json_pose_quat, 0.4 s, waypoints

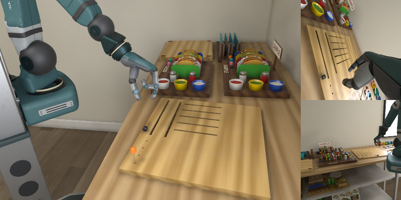R 289 -300 150, -17 -29 -94, 88 -47 -2, 15, tips 15 25 125, 16 68 126, 6 43 74. Base. Camera -63 -893 495, 47 75 -46, 83 -55 -6
{"arm": {"position": [0.289, -0.300, 0.150], "rotation": [0.080, 0.844, 0.510, -0.148], "gripper": 0.015, "thumb": [0.015, 0.025, 0.125], "index": [0.016, 0.068, 0.126], "middle": [0.006, 0.043, 0.074]}, "base": [0.000, 0.000, 0.000]}

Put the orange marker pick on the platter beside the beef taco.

{"arm": {"position": [0.178, -0.401, 0.091], "rotation": [0.071, 0.902, 0.383, -0.188], "gripper": 0.016, "middle": [0.006, 0.044, 0.074]}}
